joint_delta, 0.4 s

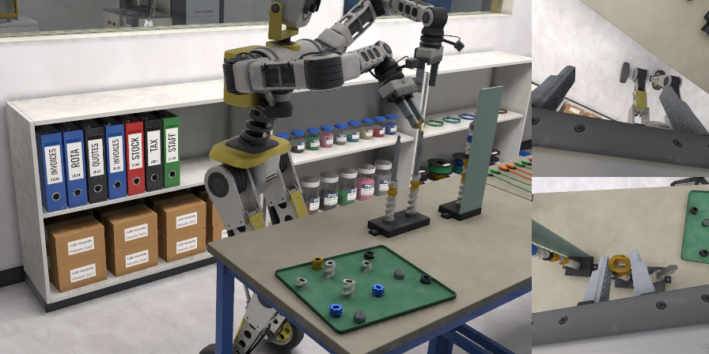R joints 102 15 -89 108 -119 96 96, 480 -8 304, 66 -8 -75, -11 -99 1, 25. L joints -19 126 29 109 124 -84 33, 378 316 333, 0 0 -100, 0 -100 0, 110. Torso joints 400. Base. Camera 1030 -1572 741, -51 78 -36, 83 56 4

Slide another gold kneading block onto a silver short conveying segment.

R487468489455481482494475 B500500500
